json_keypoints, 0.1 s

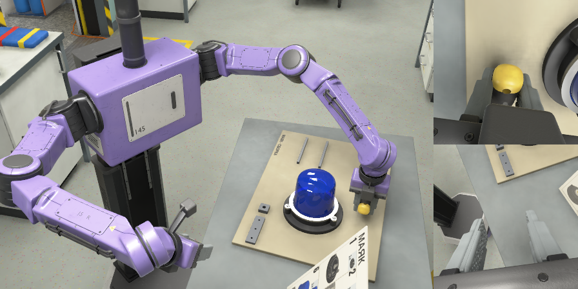R 561 -200 1081, -24 67 -71, 94 34 0, 50. L 641 325 906, -5 8 -100, -88 -47 0, 32. Base. Camera 1110 -573 1864, -62 50 -61, 64 76 -3
{"right": {"points": [589.4, -279.7, 1166.1, 527.7, -211.5, 1081.4, 593.6, -188.0, 1081.3]}, "left": {"points": [646.7, 315.2, 1025.5, 617.8, 313.1, 906.2, 663.5, 337.6, 906.0]}, "base": [0.0, 0.0, 0.000]}

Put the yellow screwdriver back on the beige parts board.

{"right": {"points": [589.4, -279.9, 1166.0, 527.7, -211.7, 1081.3, 593.6, -188.1, 1081.2]}, "left": {"points": [644.4, 319.1, 1008.2, 621.5, 310.5, 888.3, 663.7, 333.1, 888.2]}}
